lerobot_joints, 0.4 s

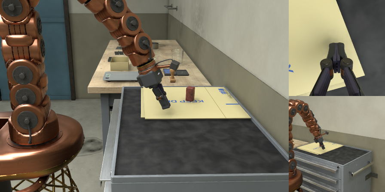R joints -7 0 6 34 -41 8 -120, 494 20 48, 43 -4 -90, -35 -93 -12, 0. Torso joints 575. Camera 393 -923 419, 3 94 -34, 100 -3 0
{"j1.pos": -7.1, "j2.pos": 0.1, "j3.pos": 5.8, "j4.pos": 33.5, "j5.pos": -40.5, "j6.pos": 8.2, "j7.pos": -119.5, "grip.pos": 0, "t1.pos": 574.9}

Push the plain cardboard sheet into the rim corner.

{"j1.pos": -7.0, "j2.pos": -0.5, "j3.pos": 18.9, "j4.pos": 33.2, "j5.pos": -44.9, "j6.pos": 12.5, "j7.pos": -131.4, "grip.pos": 0, "t1.pos": 575.0}
